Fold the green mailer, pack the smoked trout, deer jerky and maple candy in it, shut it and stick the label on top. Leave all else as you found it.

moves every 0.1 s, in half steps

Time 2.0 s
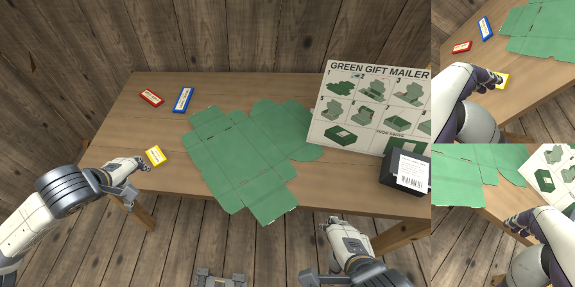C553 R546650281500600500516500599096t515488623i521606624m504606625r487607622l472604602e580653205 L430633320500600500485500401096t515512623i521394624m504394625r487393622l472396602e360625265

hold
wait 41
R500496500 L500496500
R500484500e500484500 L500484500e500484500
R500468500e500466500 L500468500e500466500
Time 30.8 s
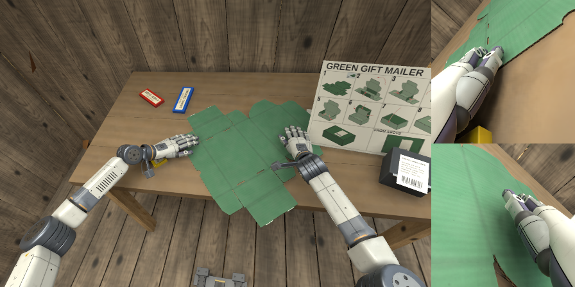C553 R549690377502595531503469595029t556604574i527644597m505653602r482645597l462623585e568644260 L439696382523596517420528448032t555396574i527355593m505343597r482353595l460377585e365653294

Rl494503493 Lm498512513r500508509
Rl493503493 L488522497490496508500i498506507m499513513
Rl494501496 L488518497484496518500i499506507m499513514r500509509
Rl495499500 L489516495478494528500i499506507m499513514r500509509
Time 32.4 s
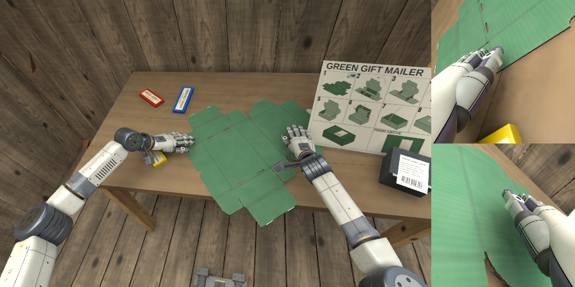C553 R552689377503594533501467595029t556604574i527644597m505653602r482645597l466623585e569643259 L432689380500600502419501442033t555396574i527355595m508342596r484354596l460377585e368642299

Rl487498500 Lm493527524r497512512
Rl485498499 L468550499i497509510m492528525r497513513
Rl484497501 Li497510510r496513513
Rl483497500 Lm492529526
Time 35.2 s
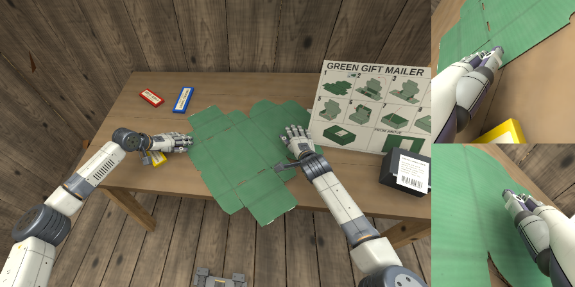C553 R551689377504595532498468595029t556604574i527644597m505653602r482645597l460623585e569643259 L431688380500600503418502442031t555396574i527357597m505344599r482356598l460377585e367642299

Li499507507r498507507
hold
Rl484496500
hold
Lr498507506
Rl485496499 Li499508507
Lr499506506
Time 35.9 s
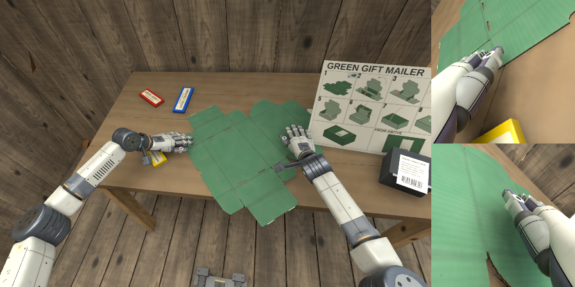C553 R551689377504594533498468595029t556604574i527644597m505653602r482645597l460623586e569643259 L431688380500600503418502442031t555396574i527357597m504344598r482356598l460377585e367642299

Lr499507507
Rl485497499
Rl485496500
hold
hold
Rl486496500 Li499507508
hold
Rl486497499 Lr500507507
Rl486498499
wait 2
Rl487497500 Lr499507508
hold
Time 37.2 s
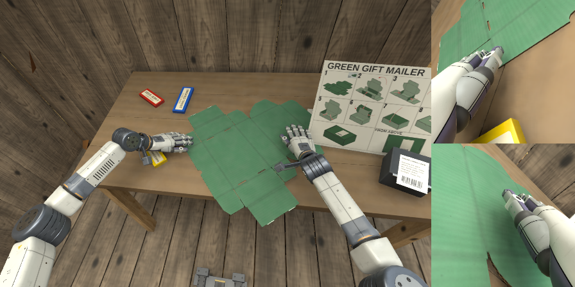C553 R552689377504595532499468595029t556604574i527644597m505653602r482645597l460623586e569643259 L431688380500600503418502442031t555396574i527357597m504344598r482356598l460377585e367642299

Lr499506507
Lr499506506
Rl487498499 Lr499507507
L472560499476488523500
R531512503 L472566499474488526500r499505506
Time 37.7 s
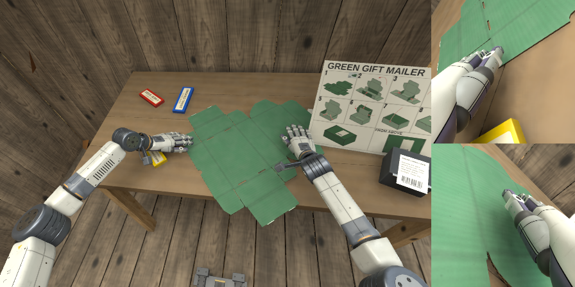C553 R552689377503595532499468595029t556604574i527644597m505653602r482645597l460623585e569643259 L431688380500600503419501442031t555396574i527357597m504344598r482355598l460377585e368642299

R535514505 L473572497473490528500i498508508
R536514506l487498499 L472578499472490530500i497508508r499505505
R541516507 L471582501471490531500m490532526r499506507
R544518509l486497499 L469582500r499507508
